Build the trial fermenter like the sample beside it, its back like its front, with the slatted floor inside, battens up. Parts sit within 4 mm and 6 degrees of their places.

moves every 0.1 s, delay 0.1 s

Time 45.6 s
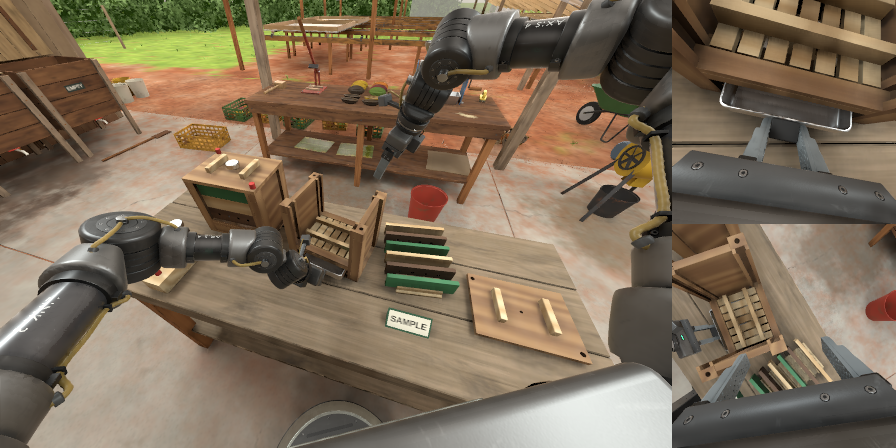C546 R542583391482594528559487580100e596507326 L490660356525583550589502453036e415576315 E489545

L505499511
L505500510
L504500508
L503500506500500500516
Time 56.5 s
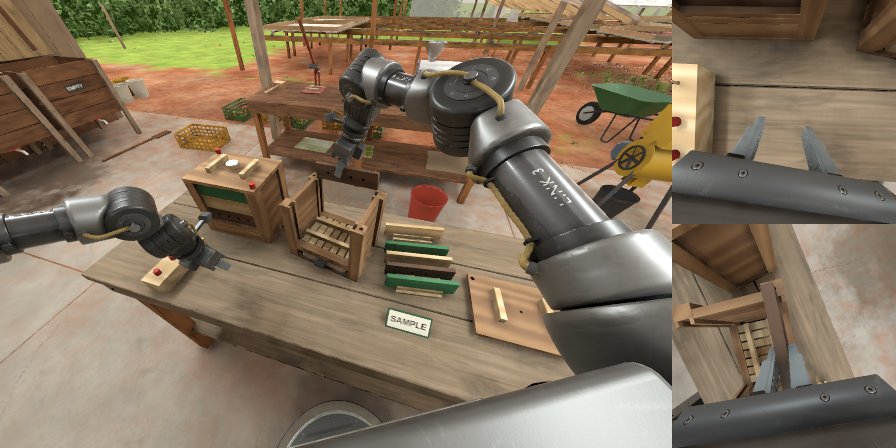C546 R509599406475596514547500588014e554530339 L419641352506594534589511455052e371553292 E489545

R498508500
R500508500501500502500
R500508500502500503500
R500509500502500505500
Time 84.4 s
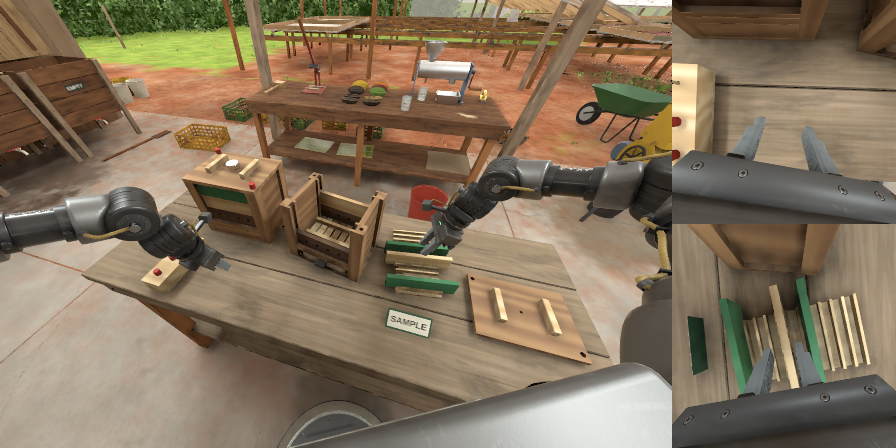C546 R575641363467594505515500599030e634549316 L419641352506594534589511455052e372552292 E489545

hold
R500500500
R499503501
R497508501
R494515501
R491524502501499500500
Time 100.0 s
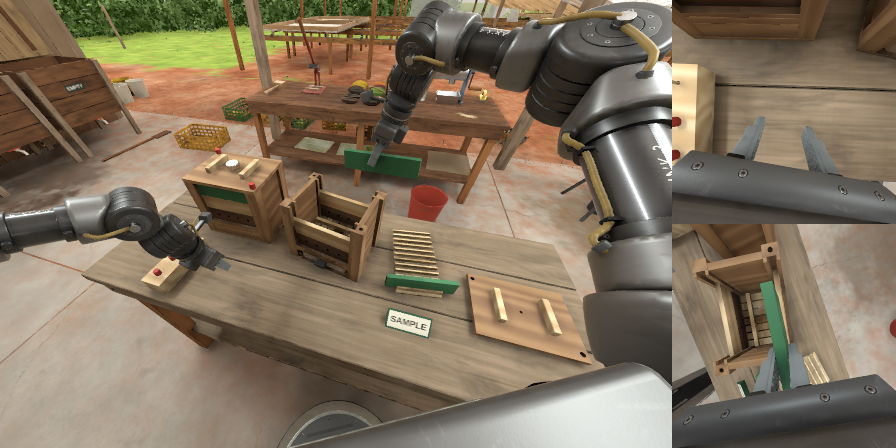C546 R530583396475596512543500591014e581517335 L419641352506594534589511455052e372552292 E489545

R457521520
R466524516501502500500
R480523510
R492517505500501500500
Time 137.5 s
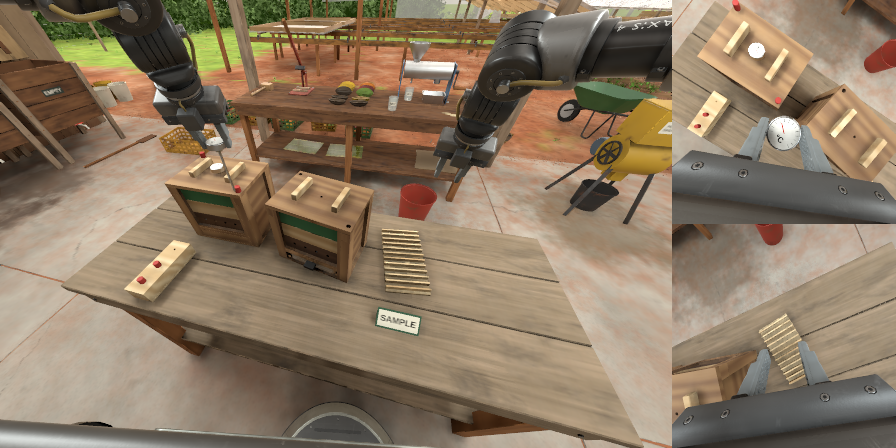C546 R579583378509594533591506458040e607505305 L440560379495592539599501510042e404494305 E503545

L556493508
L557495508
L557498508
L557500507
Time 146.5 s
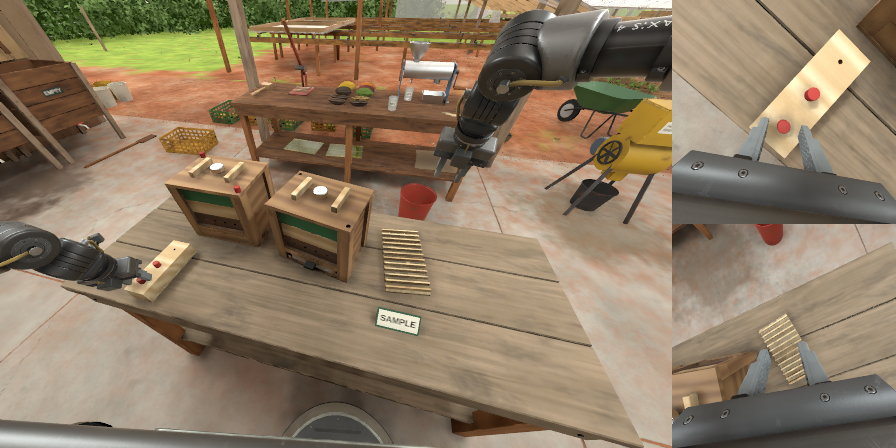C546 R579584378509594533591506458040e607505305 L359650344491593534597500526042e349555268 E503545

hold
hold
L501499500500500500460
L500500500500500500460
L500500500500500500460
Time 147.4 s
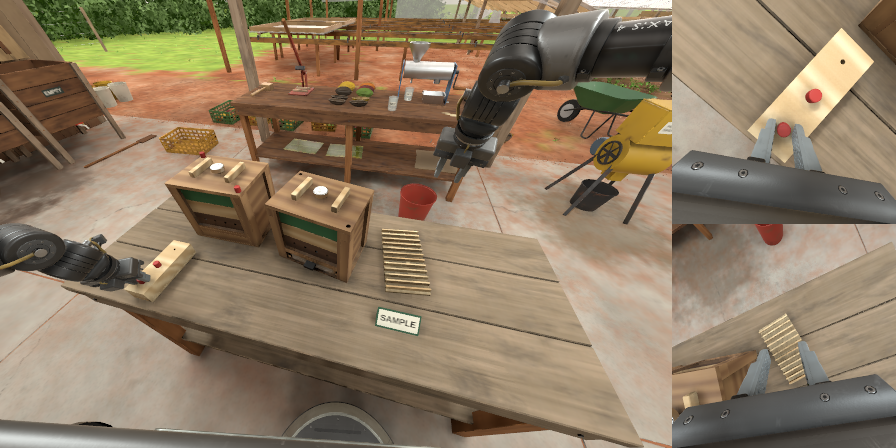C546 R579583378509594533591506458040e607505305 L358651345491593535597500526018e349556269 E503545

L500500500
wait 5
L501493500
L501485500
L501470500
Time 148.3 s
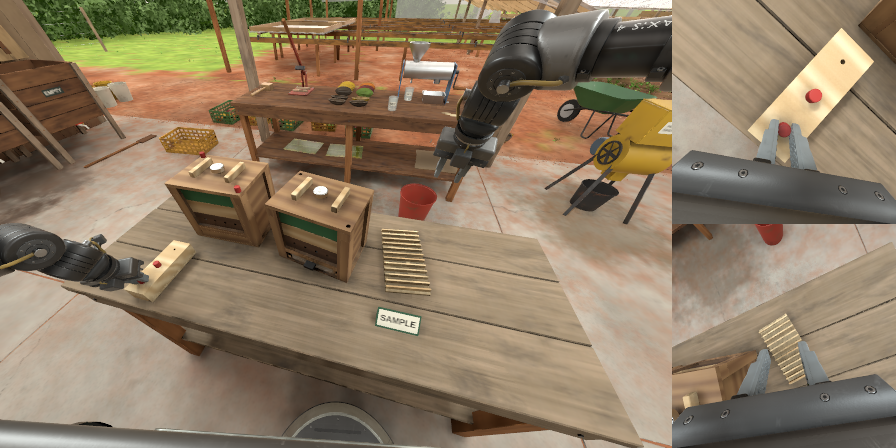C546 R579583378509594533591506458040e607505305 L359651345491593535597500526017e349556269 E503545

L501459501
L505449505500502500500
L511446510500504500500
L518446517500506500500
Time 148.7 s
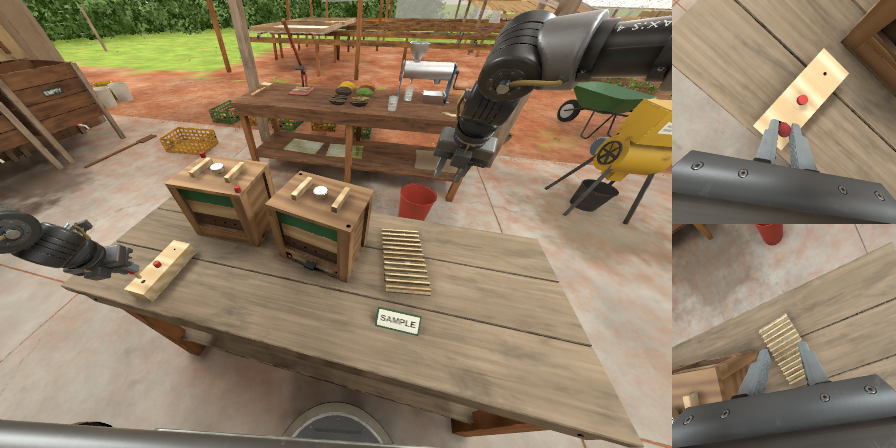C546 R579583378509594533591506458040e607505305 L359636346491593535597500525017e348553266 E503545

L524449523499507500500
L529453528499509500500e511477530
L532458530500511501500e514475533
L534461531500512501500
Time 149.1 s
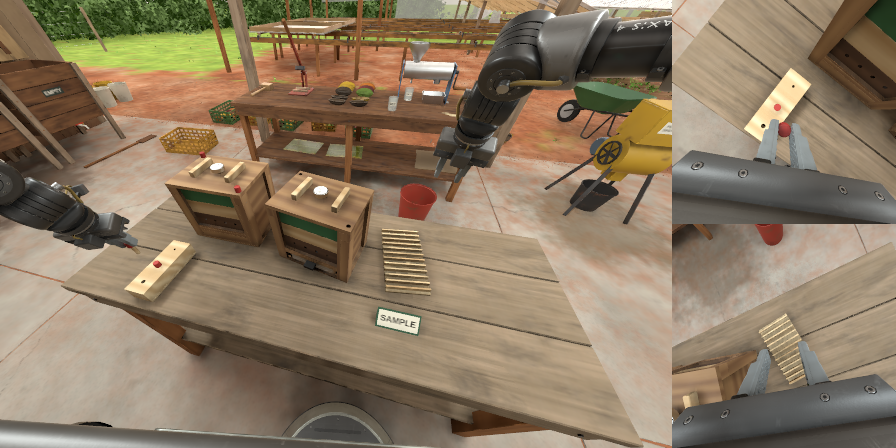C546 R579583378509594533591506458040e607505305 L368615354495593536599500515017e351547273 E503545

L537464532500513500500
L539466533500513499500e522472534
L541469533500513500500e526466533
L542470534500514500500e529465532
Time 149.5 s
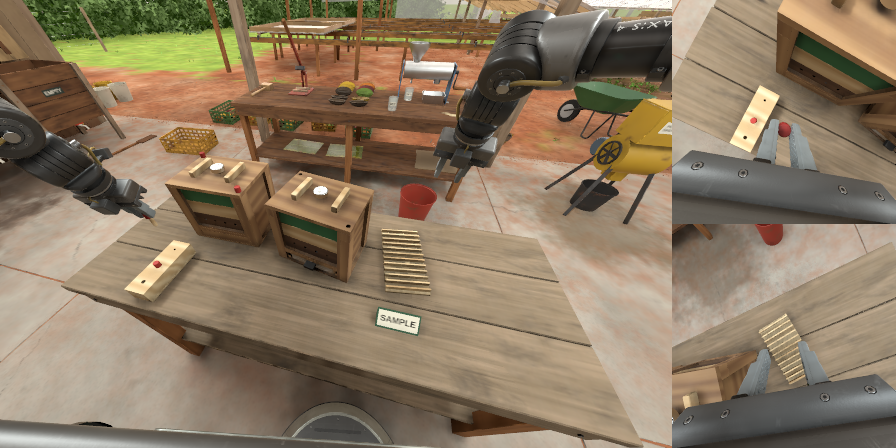C546 R579584378509594533591506458040e607505305 L383601366501593536600500498017e358537286 E503545

L543472533500514500500e531472532
L544474532501513500500e532478531
L546476531501512500500
L547478530500512500500
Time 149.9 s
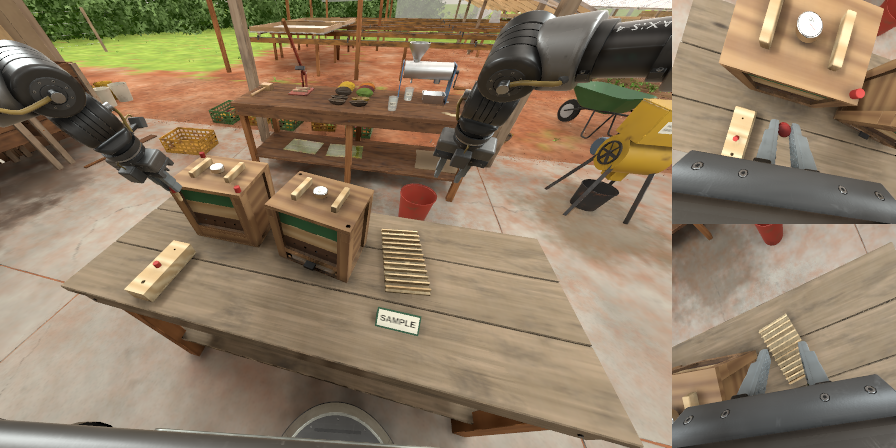C546 R579584378509594533591506458040e607505305 L400589379507593535598500479017e371525299 E503545

L548479530500511500500
L550480529500510500500
L551482528501508500500
L553484526501507500500
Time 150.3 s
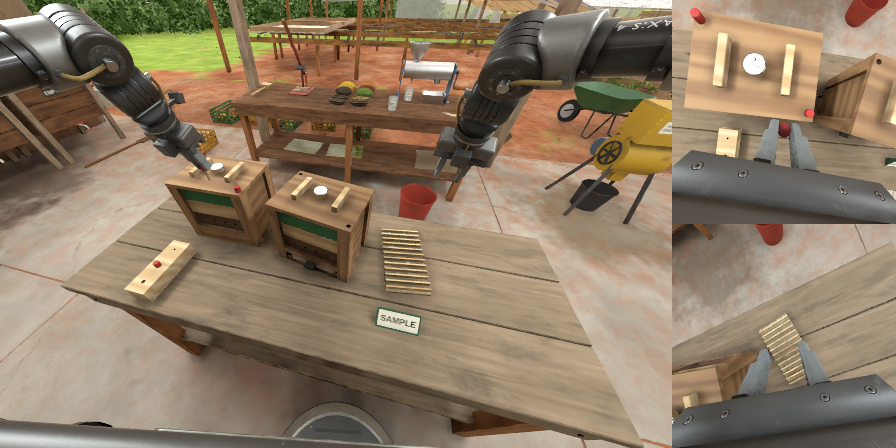C546 R579583378509594533591506458040e607505305 L419581391512593533593500464017e387518312 E503545

L553487524500505500500
L554490523
L555494522
L556498522501500500500
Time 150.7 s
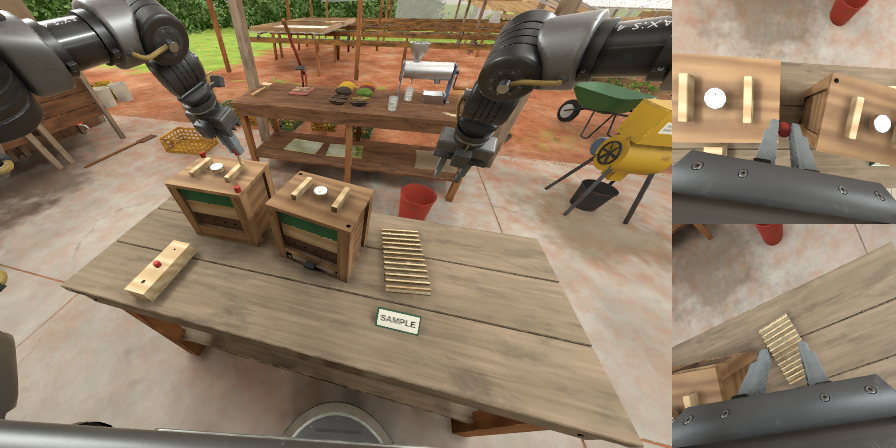C546 R579583378509594533591506458040e607505305 L441575401515594532591500458017e408515322 E503545

L556503521
L554512521
L550519520
L540530517
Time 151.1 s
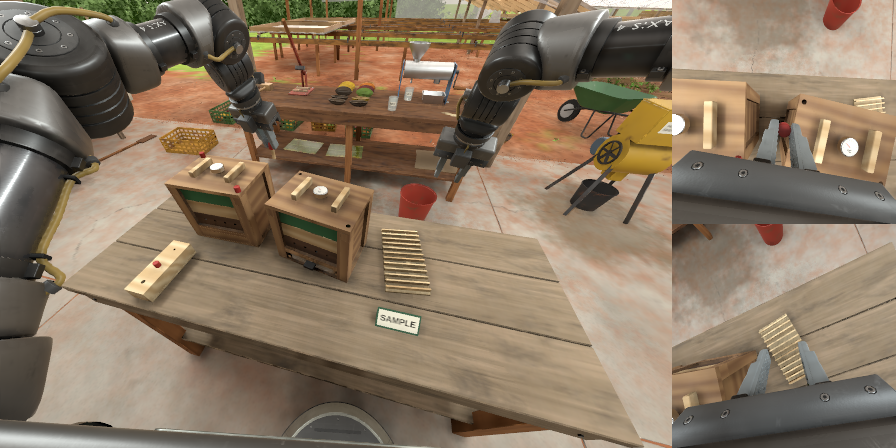C546 R579583378509594533591506458040e607505305 L463576409515593532590500457017e432517328 E503545

L529535513
L515531507
L505521503
L500509501
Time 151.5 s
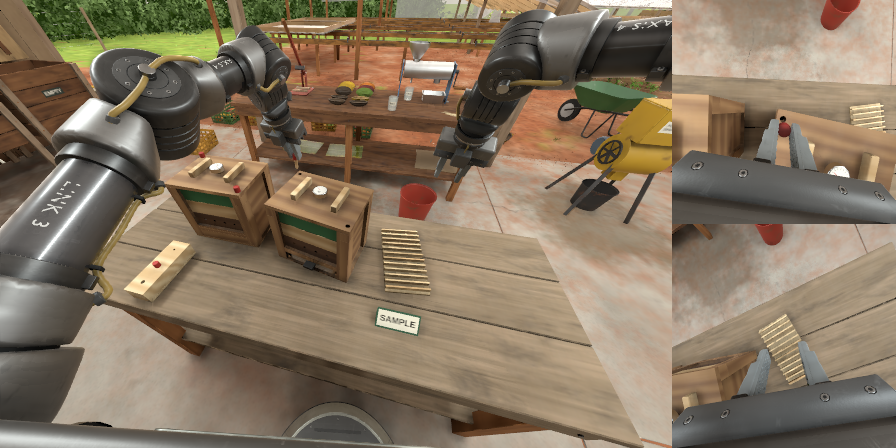C546 R579584378509594533591506458040e606505305 L476589414515593532591501458017e446527332 E503545

hold
L500500499
hold
hold
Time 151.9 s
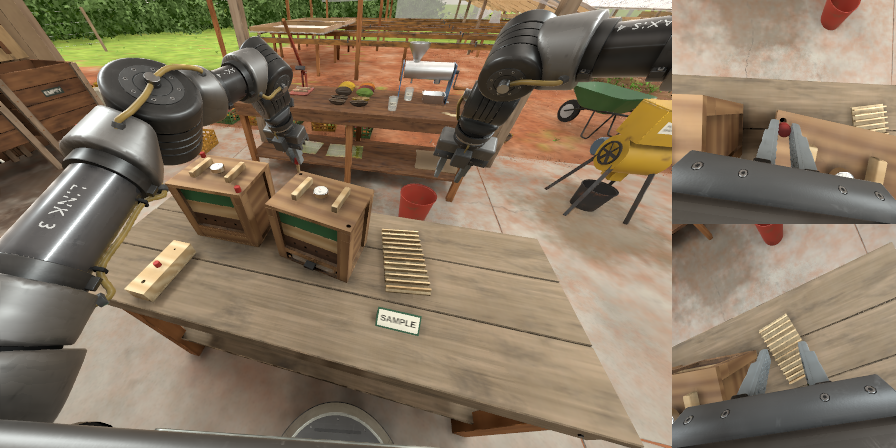C546 R579583378509594533591506458040e607505305 L476591415515593533591500457017e446528333 E503545

hold
hold
L500499500
L500499500
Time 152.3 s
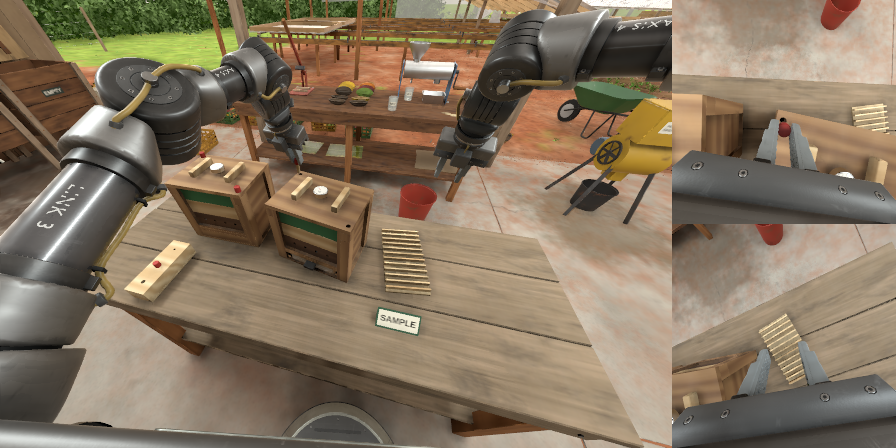C546 R579583378509594533591506458040e607505305 L476591415515593533591500458017e446528332 E503545

hold
hold
hold
L500500500
L501502501
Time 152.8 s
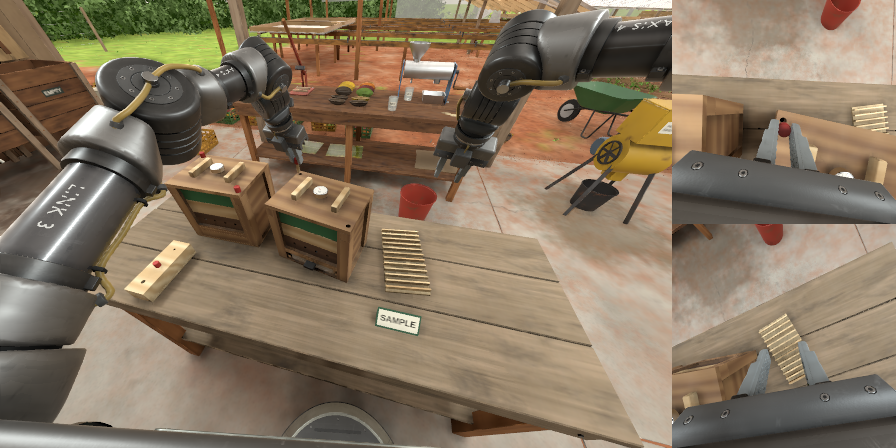C546 R579583378509594533591506458040e607505305 L476591415515593533591500458017e446528332 E503545

L502503502
L503504502499500500500
L502505502
L501506501
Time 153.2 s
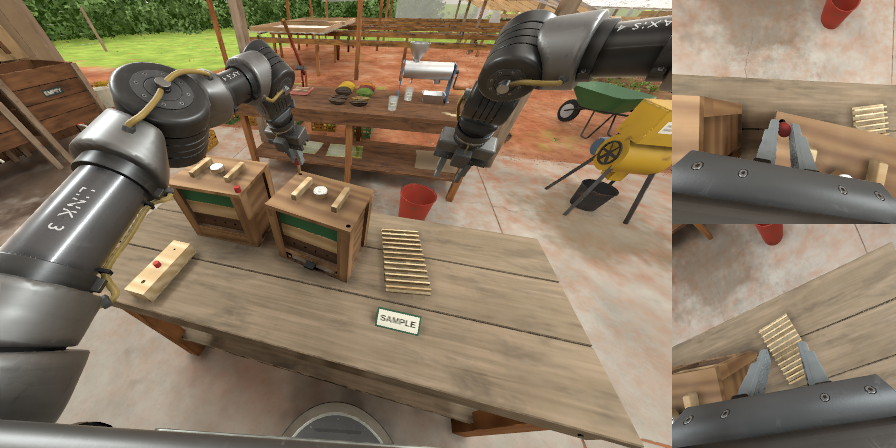C546 R579583378509594533591506458040e607505305 L477593415515594532591500458017e448529333 E503545

L500506500
L499506500
L499506500
L500507499
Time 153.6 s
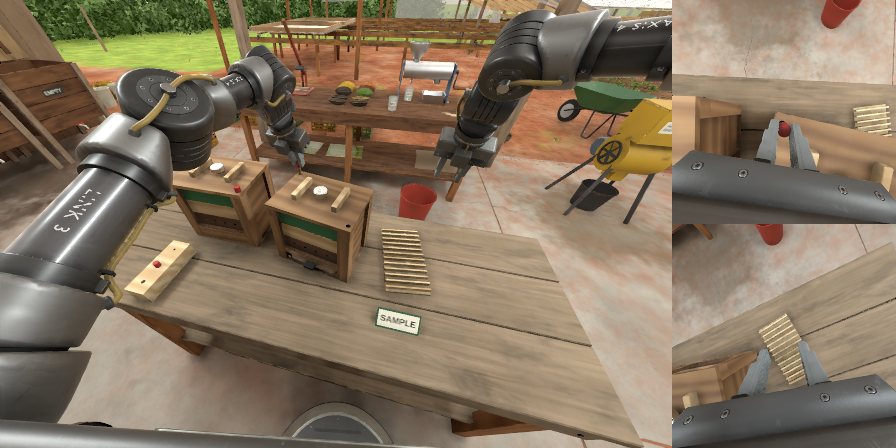C546 R579583378509594533591506458040e607505305 L477595416515593532591500458017e449531333 E503545

L500506499
L500506500
L500505500
L500506499
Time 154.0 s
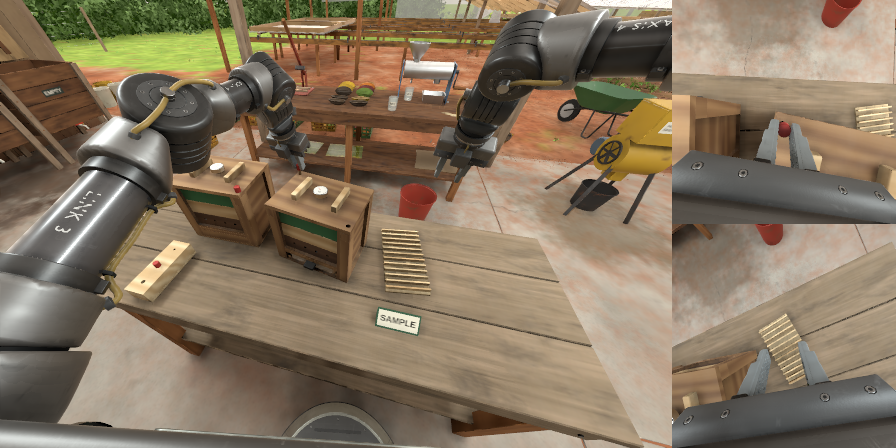C546 R579583378509594533591506458040e607505305 L477598416515594532591500458017e448532333 E503545

L500506499
L499506500
L500506500
L500506499
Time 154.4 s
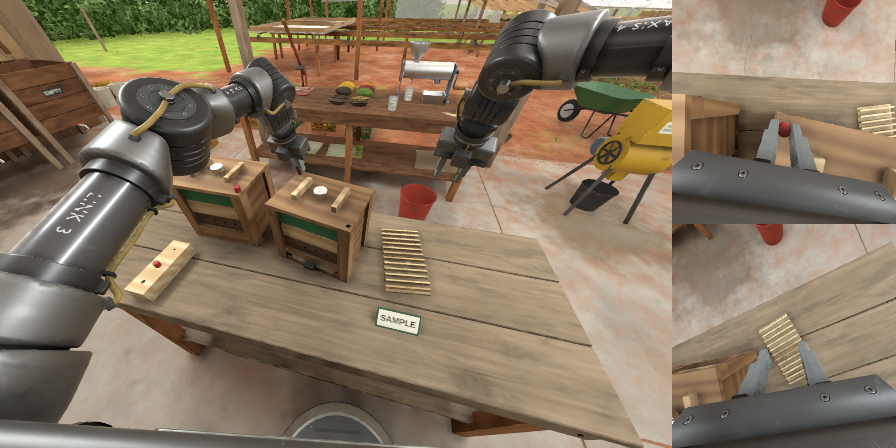C546 R579583378509594533591506458040e607505305 L477600416515594532591500458017e447534334 E503545

L500506499
L500505499
L500504499500500500518
hold
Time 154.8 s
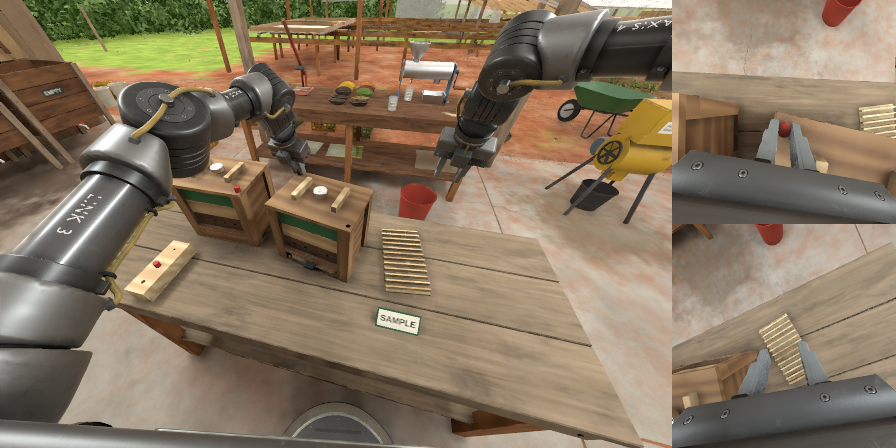C546 R579583378509594533591506458040e607505305 L477602416515593532591500458017e446535334 E503545

hold
hold
hold
hold
hold
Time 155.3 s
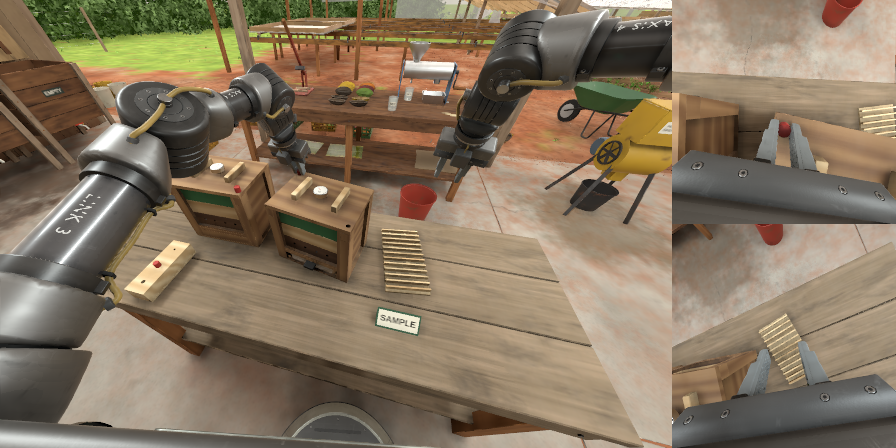C546 R579583378509594533591506458040e607505305 L477602416515593532591500458023e446535334 E503545

hold
hold
L500499500
hold
hold
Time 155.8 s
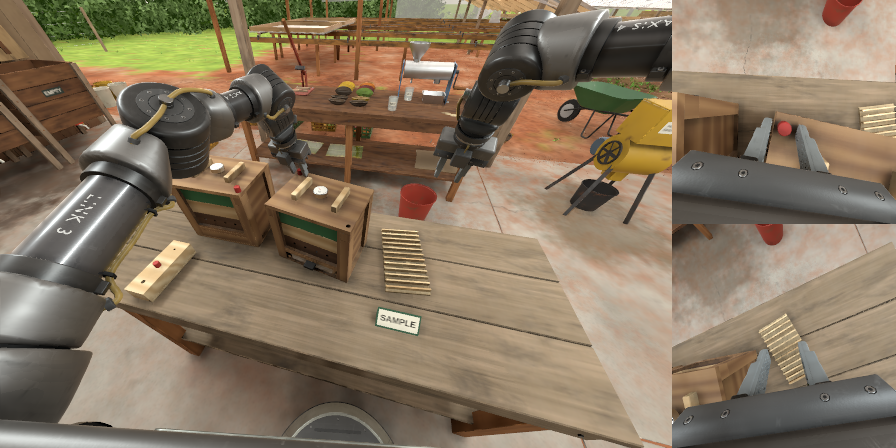C546 R579583378509594533591506458040e607505305 L477603416515593532591500458035e446535334 E503545

hold
L499494498
L498487495
L496476492
L494468489500500499508
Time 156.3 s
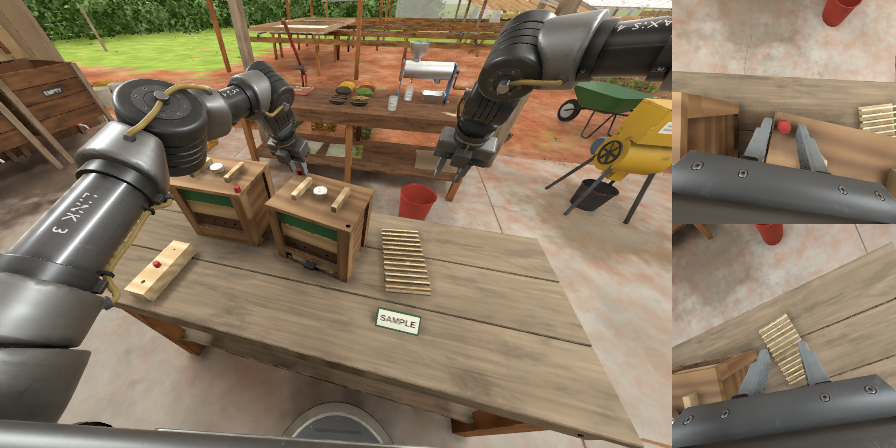C546 R579583378509594533591506458040e607505305 L477600415515593532591500458035e445533334 E503545

L490464488
L484465487
L472474482
L460483476
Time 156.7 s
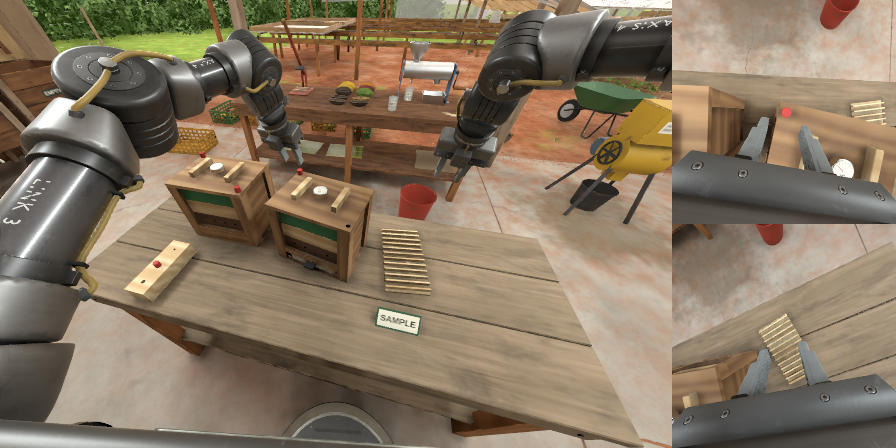C546 R579583378509594533591506458040e607505305 L473587411516593533591500458043e437524331 E503545

L452494472
L449501470
L449507470
L451510470
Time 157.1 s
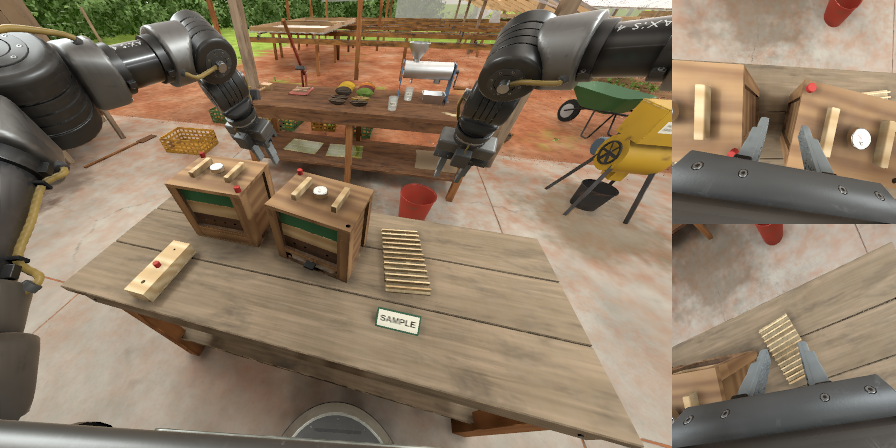C546 R579583378509594533591506458040e607505305 L455583400516593533591500458043e413520325 E503545

L453513471
L452515471
L451516471499498500500
L451517471499495500500
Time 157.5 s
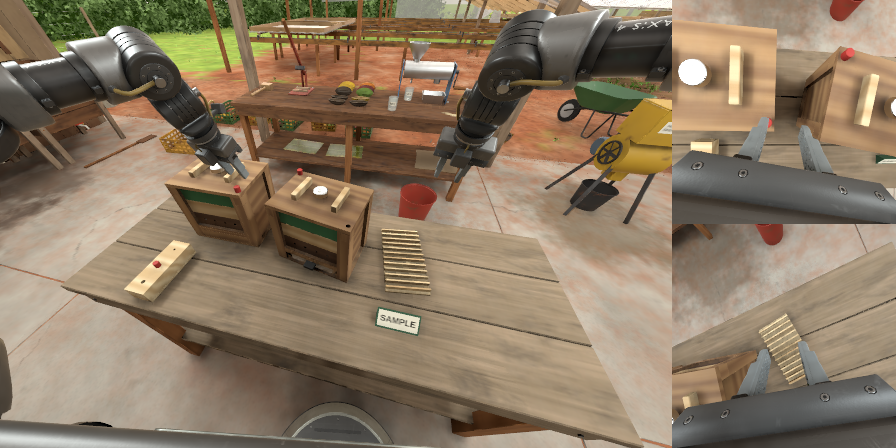C546 R579583378509594533591506458040e607505305 L435588389516593533591500458043e390524316 E503545

L452519472500492500500
L453521473500490500500
L453522473500488500500e467514469
L453523473500486500500
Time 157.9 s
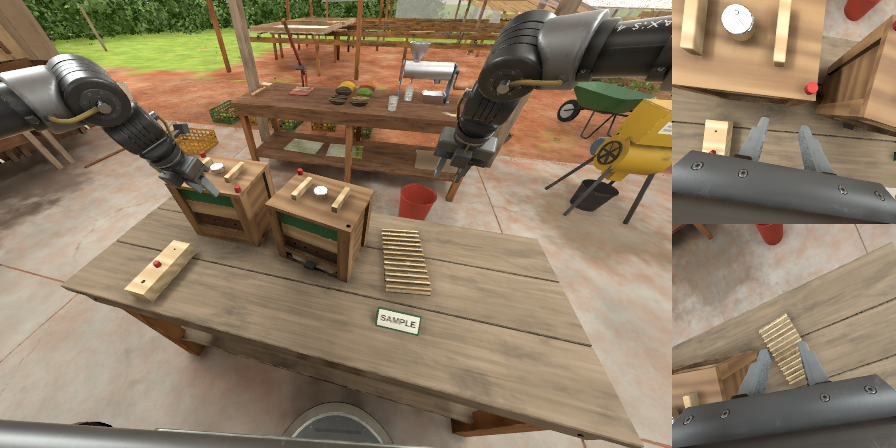C546 R579583378509594533591506458040e607505305 L416596378513593534594499467043e373530304 E503545

L453525473500484500500
L454526474500484500500
L454528475500484501500
L454530475500483501500
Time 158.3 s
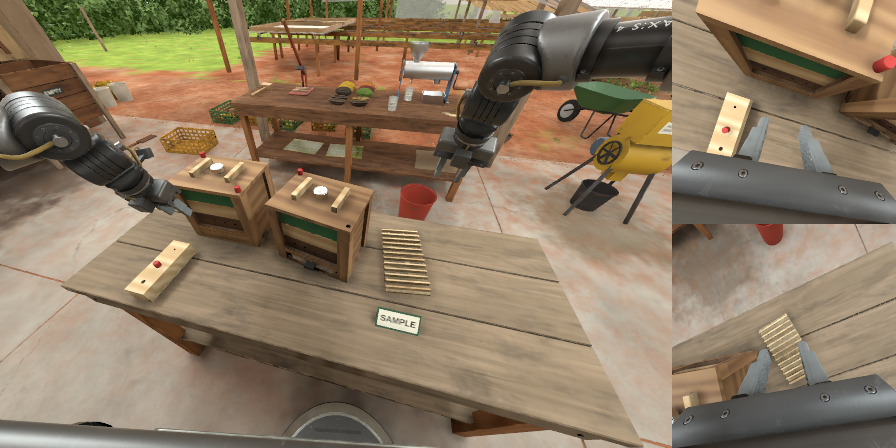C546 R579583378509594533591506458040e607505305 L397606368506593536599499487043e361537292 E503545

L456532477500484500500
L457534478500485500500
L458537481500486500500
L460540484500487500500
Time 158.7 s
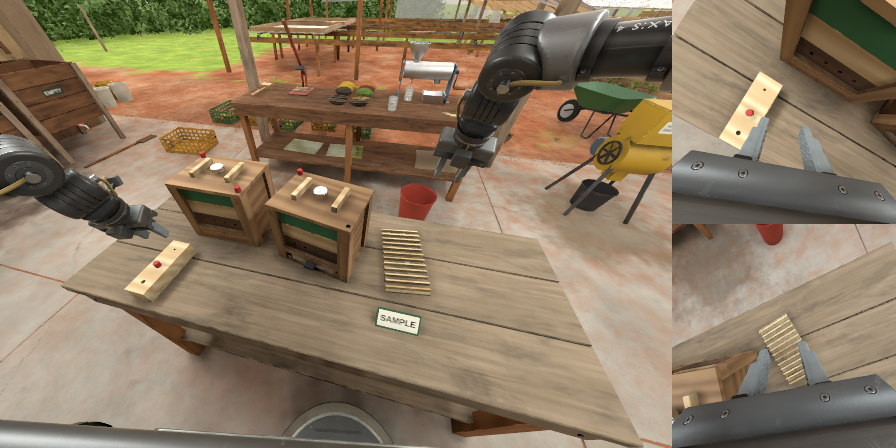C546 R579584378509594533591506458040e607505305 L379618358497593537600499509043e354545280 E503545

L467541491500490500500
L475540496500492501500e499510496
L485531501e502504504
L493520503501498500500e501504505
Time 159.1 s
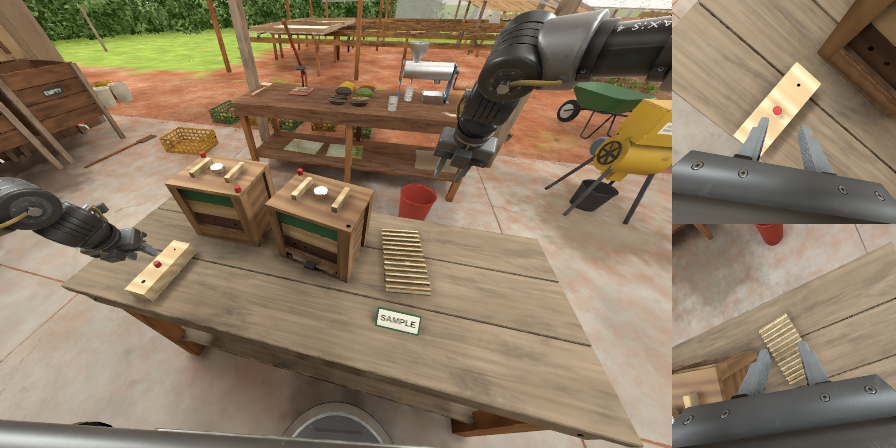C546 R579583378509594533591506458040e607505305 L365635354492593535597499524043e351552275 E503545

L498508503
hold
hold
hold
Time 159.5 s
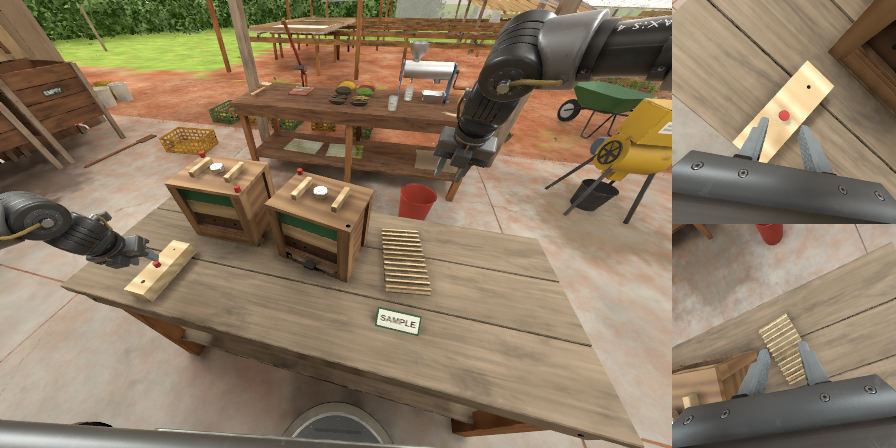C546 R579583378509594533591506458040e607505305 L363640355491593536597499525043e352552276 E503545

hold
hold
L501500500
L501500500
L501500501
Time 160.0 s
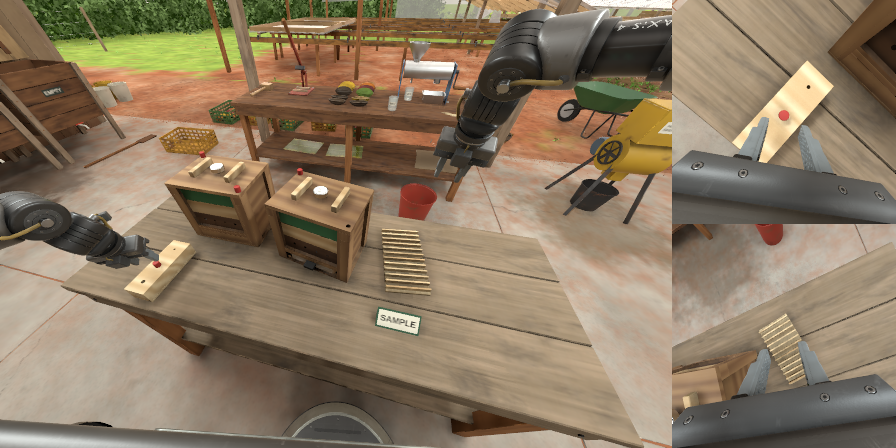C546 R579583378509594533591506458040e607505305 L363640355491593536597499525043e352552276 E503545

hold
hold
hold
L500505501499500501500
L499512503
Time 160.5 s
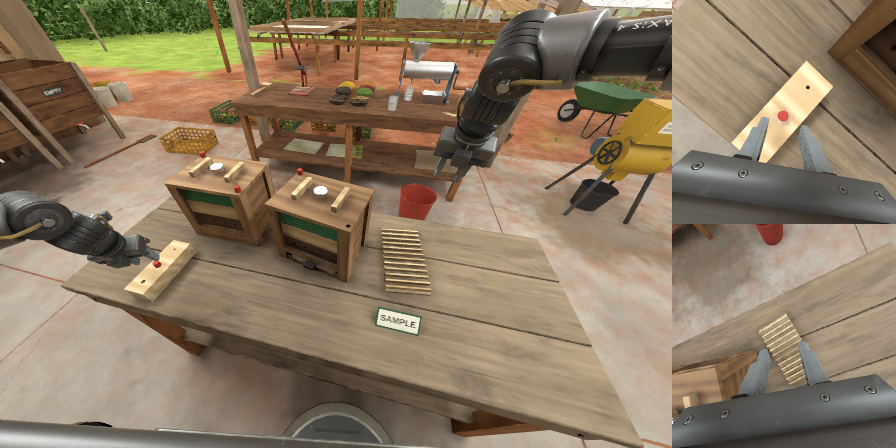C546 R579583378509594533591506458040e607505305 L364640355491593536597499525043e352552276 E503545

L498521507
L497525509500499500500
L497522508
L498515505
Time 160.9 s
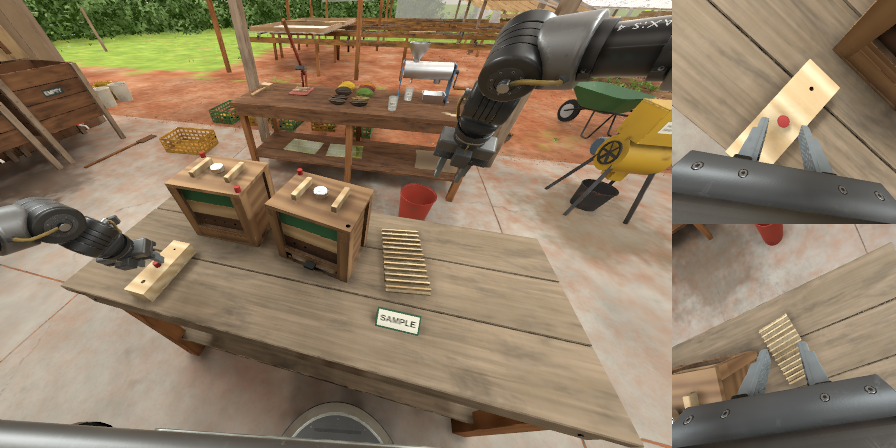C546 R579583378509594533591506458040e607505305 L363647358490593535597500526043e354554281 E503545

L499507502
hold
hold
L500499500500500500460
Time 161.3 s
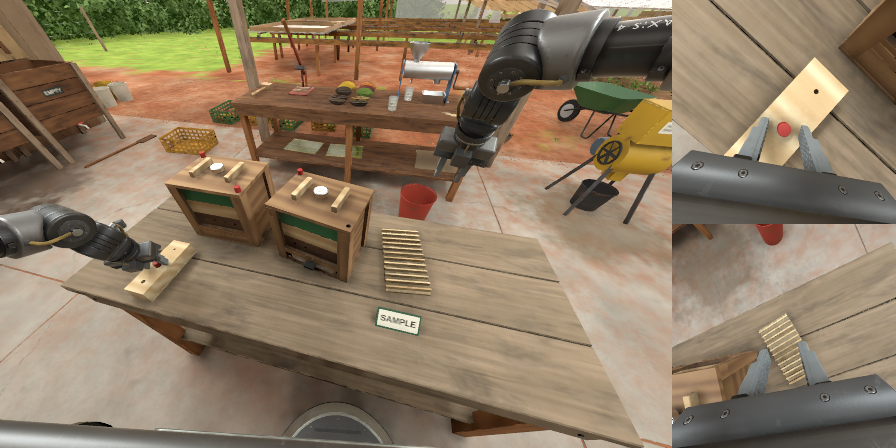C546 R579583378509594533591506458040e607505305 L362651359490593535597500526043e355556283 E503545

L500499500500500500460
L500499500500500500460
hold
hold
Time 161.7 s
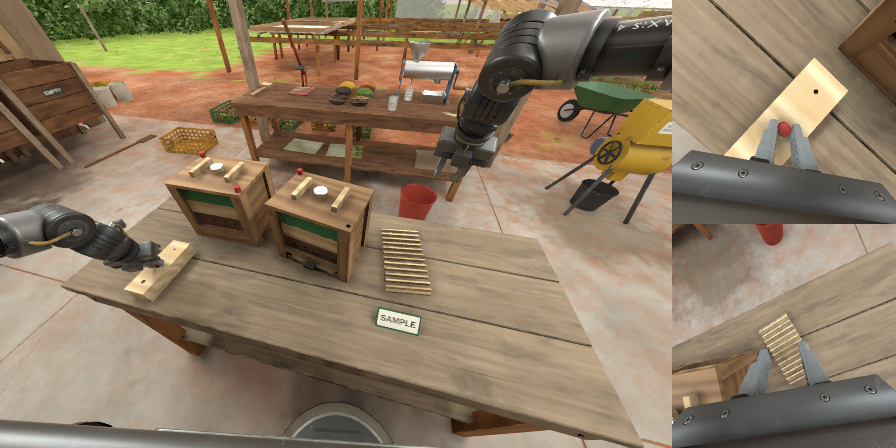C546 R579583378509594533591506458040e607505305 L362651359490593535597500526017e355556283 E503545

hold
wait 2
L500494500
L500486500
L501472500
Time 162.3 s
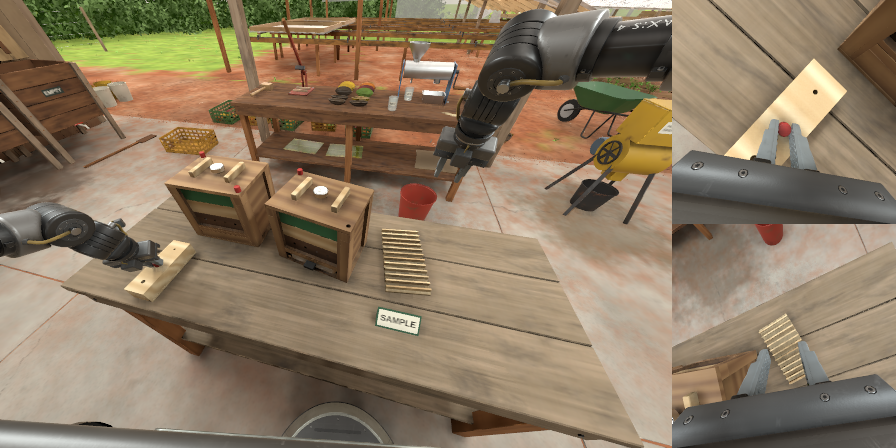C546 R579583378509594533591506458040e607505305 L362650359490593535597500526017e355556283 E503545

L504462499
L514454499500502500500
L525454499499505500500e500483498
L537456499499508501500e503480504
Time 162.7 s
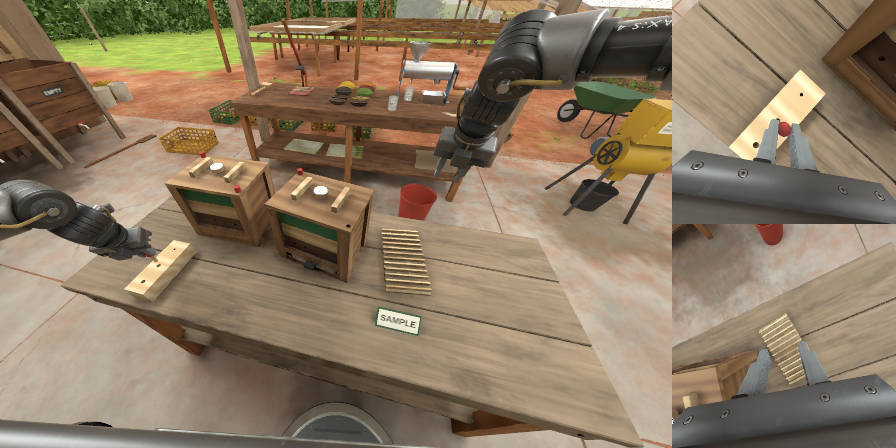C546 R579583378509594533591506458040e607505305 L366634359491593536597500524017e353552279 E503545

L544461499499510500500
L550465499500513500500
L552469498500515500500
L554472497499517500500
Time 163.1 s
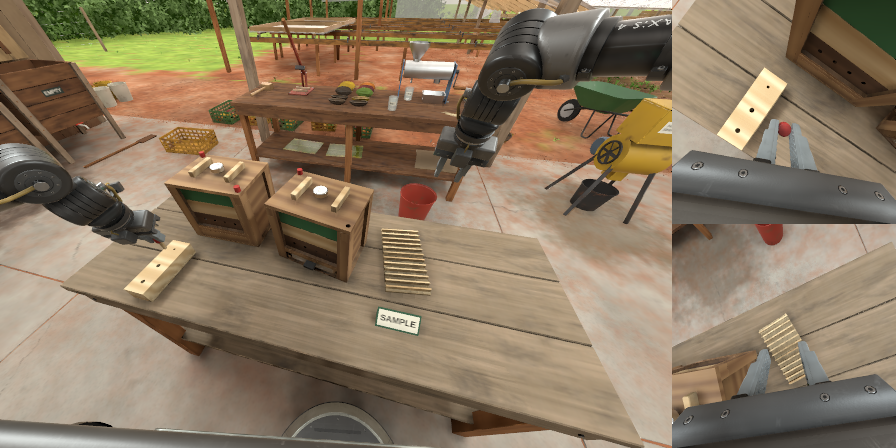C546 R579583378509594533591506458040e607505305 L383619358496593537600501509017e354544281 E503545

L554473498499517500500
L555475498499519499500e513482519
L556476498500520499500e515480519
L557477498500520499500
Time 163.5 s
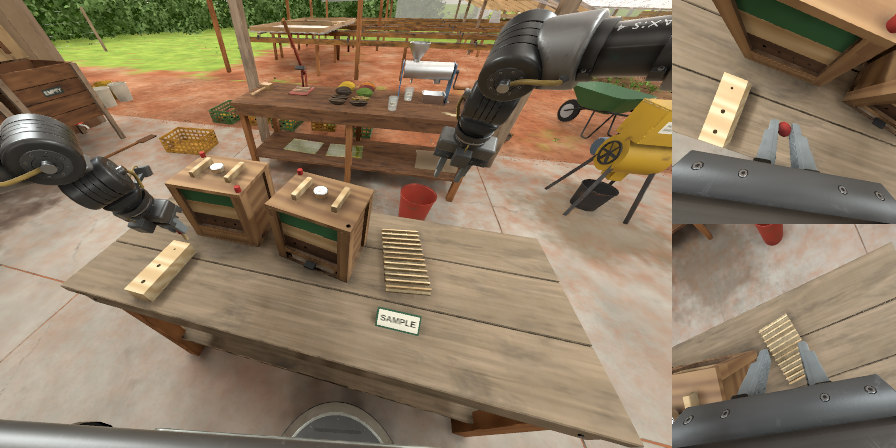C546 R579584378509594533591506458040e607505305 L405608357505593536599501485017e359539288 E503545

L557478498500520500500
L557479497500521500500
L558480498500521499500
L558481498499520499500
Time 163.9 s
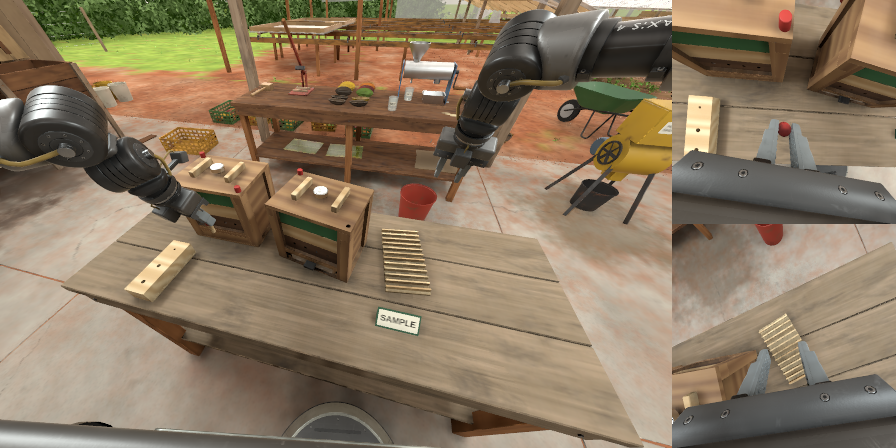C546 R579583378509594533591506458040e607505305 L428600356515593534590501457017e367531297 E503545

L557482498499519500500e530480525
L558482498500519500500e532479524
L558483498500518500500
L558485498500516499500
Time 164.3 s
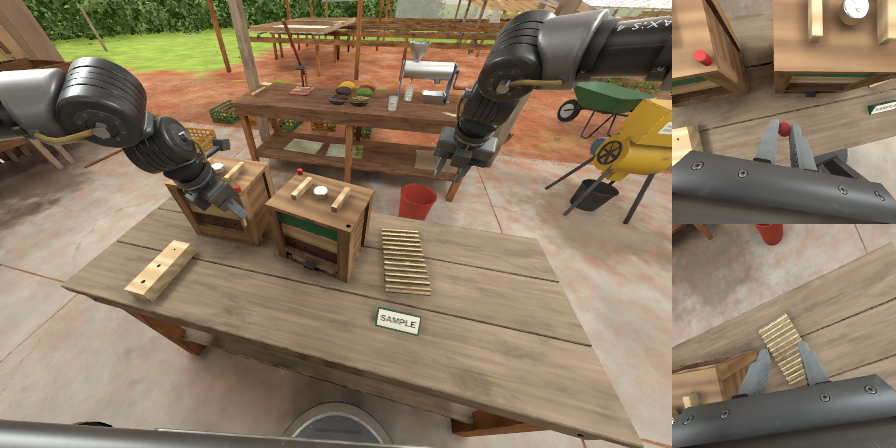C546 R579583378509594533591506458040e607505305 L451592355523593528576501435017e379524307 E503545

L558486498500514499500
L558487498500513499500
L558489498500511500500e545486520
L558491499500508500500e548486518
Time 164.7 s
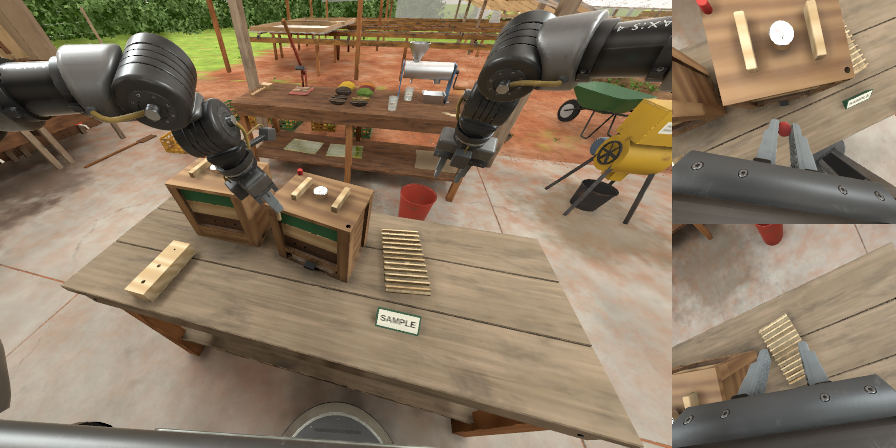C546 R579584378509594533591506458040e607505305 L474587354528593522562500421017e395518317 E503545

L559492499
L559495499500502500500
L557500499
L551509500
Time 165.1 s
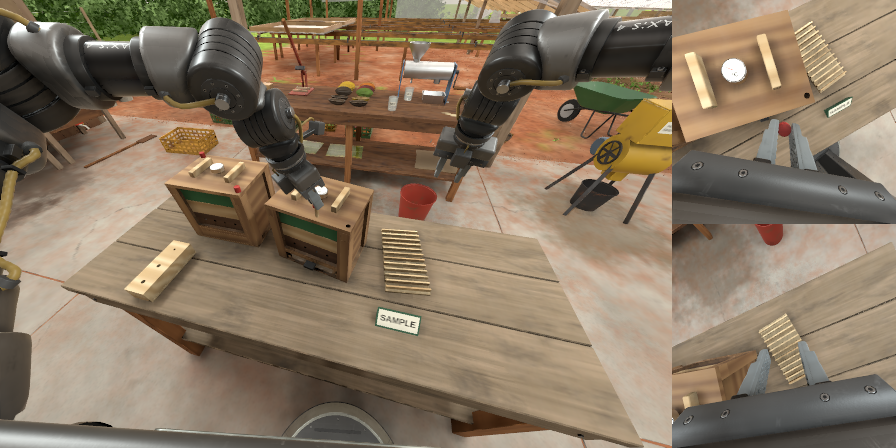C546 R579583378509594533591506458040e607505305 L498584353529594520557500418017e415513324 E503545

L543515500
L527517500501500499500
L513516499
hold
